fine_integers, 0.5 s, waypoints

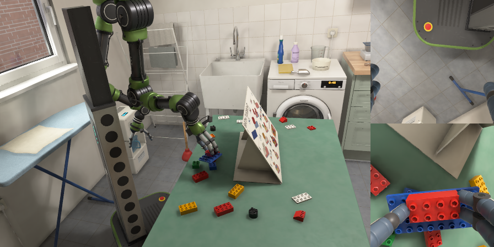R 214 -513 982, 26 -44 -86, -7 -90 43, 57, tips 0 -35 144, 12 39 146, -12 39 146. L 104 220 721, 4 0 -100, -100 0 -4, 126, tips 0 75 145, 12 -74 147, -12 -74 147. Base. Camera -292 -1399 1627, 37 81 -44, 88 -46 -11
21401,-51341,98162,26589,-175,3739,5715,0,-3546,14394,1152,3876,14630,-1151,3882,14597,10362,21951,72144,-22003,22090,-470,12610,0,7517,14544,1151,-7404,14655,-1152,-7404,14656,0,0,0

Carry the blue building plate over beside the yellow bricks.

17549,-55646,97571,26977,-12429,2808,4287,0,-796,13685,1151,1299,14157,-1151,1422,14131,10386,21956,72138,-22003,22090,-451,12610,0,7519,14542,1151,-7410,14652,-1152,-7410,14652,-21,-33,4
